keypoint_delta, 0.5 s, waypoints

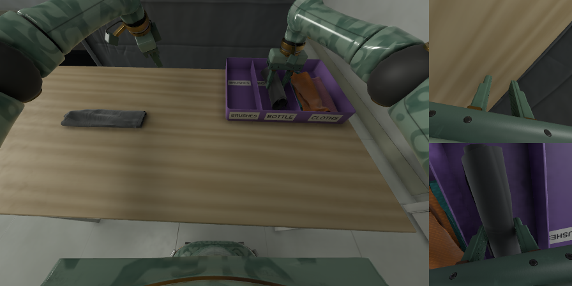R 236 353 493, -2 100 -1, -100 -2 4, 44. L -211 284 549, 2 93 37, -37 -34 86, 30. Base. Head 0 57. Camera 401, 0 84 54, 100 0 0

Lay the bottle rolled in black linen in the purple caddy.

R493518499495500501506500501 L500500500 E499500
